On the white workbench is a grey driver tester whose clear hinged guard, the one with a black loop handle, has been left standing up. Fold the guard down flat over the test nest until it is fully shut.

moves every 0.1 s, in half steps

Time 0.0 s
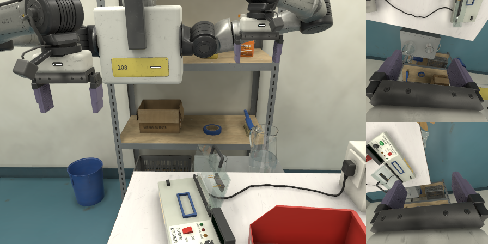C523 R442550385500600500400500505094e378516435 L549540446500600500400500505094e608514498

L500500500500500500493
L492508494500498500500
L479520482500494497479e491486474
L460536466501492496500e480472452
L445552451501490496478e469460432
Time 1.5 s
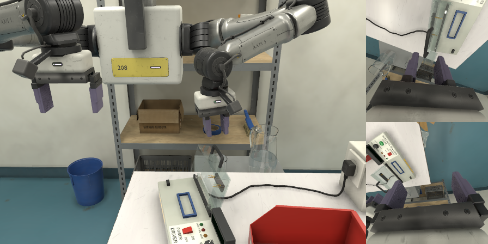C523 R442550385500600500400500505094e378516435 L520583420508600502402509484034e584509456

L500530497e501526490
Le504516498
hold
hold
L500504500500500500493
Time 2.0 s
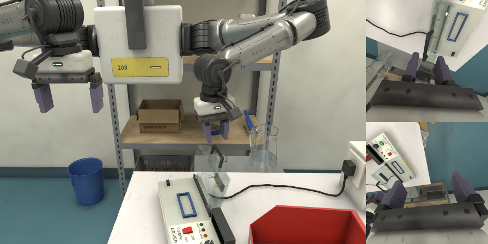C523 R442550385500600500400500505094e378516435 L520585419509600501402509482034e584513454

L503526503
L506550502500500500489
L507556504
L504546501
L504534501
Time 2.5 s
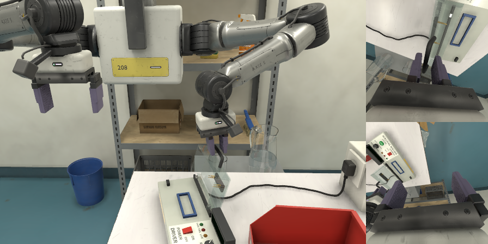C523 R442550385500600500400500505094e378516435 L521597420509600502402509482023e584518453

L503524500
L502512501e497498497
hold
L500500500
L498500499500498500477
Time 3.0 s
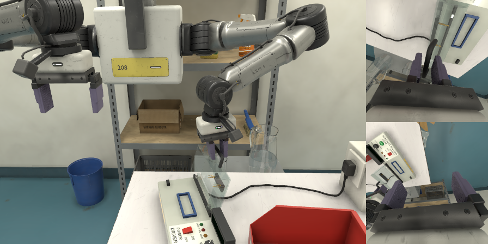C523 R442550385500600500400500505094e378516435 L521599420509600502402509482023e584519452

hold
L500500500
hold
hold
hold
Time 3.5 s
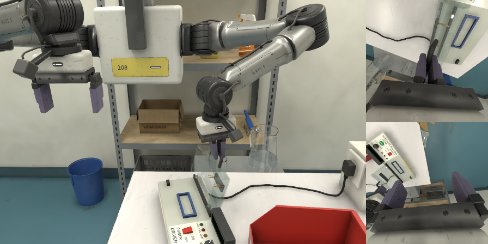C523 R442550385500600500400500505094e378516435 L521599420509600502402509482008e584519452

hold
hold
L488496498
L477494496501500496500
L461492493502500494500
L450492491501500493500
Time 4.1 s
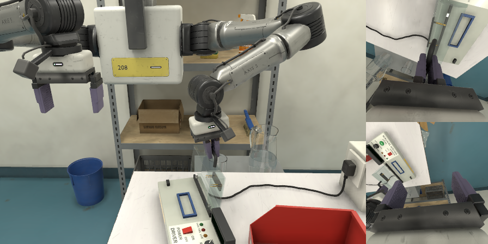C523 R442550385500600500400500505094e378516435 L516598419513599503403513481008e579518448

L439496488501500493500
L435504487502500491500
L432510487502500491500
L434518489503502490500e419502453
L437524488503502490500
